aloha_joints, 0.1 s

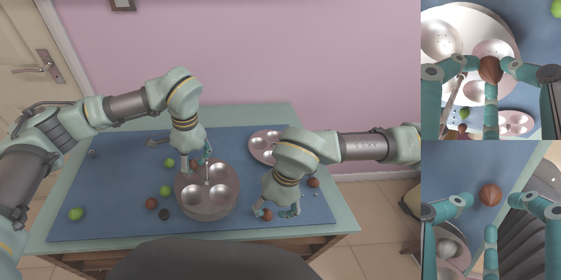R joints 83 38 -98 129 -133 101 61, 369 -141 73, 0 0 -100, -100 0 0, 46, tips 0 -31 147, 27 16 146, -27 15 147. L joints 76 26 -74 107 -141 125 87, 456 80 133, -3 -4 -100, 60 80 -5, 28, tips 0 21 147, 20 -11 146, -19 -11 146. Torso joints 363. Base. Camera 107 5 598, 69 5 -72, 7 -100 0
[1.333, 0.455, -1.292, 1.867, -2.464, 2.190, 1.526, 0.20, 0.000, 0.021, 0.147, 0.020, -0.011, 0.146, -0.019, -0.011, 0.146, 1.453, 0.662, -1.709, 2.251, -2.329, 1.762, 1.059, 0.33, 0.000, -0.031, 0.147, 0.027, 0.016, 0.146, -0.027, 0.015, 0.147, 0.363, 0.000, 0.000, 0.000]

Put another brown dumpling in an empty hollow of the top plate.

[1.324, 0.454, -1.295, 1.864, -2.470, 2.182, 1.526, 0.09, 0.000, 0.016, 0.145, 0.015, -0.008, 0.143, -0.013, -0.007, 0.144, 1.447, 0.660, -1.713, 2.247, -2.336, 1.759, 1.061, 0.33, 0.000, -0.031, 0.147, 0.027, 0.016, 0.146, -0.027, 0.015, 0.147, 0.363, 0.000, 0.000, 0.000]
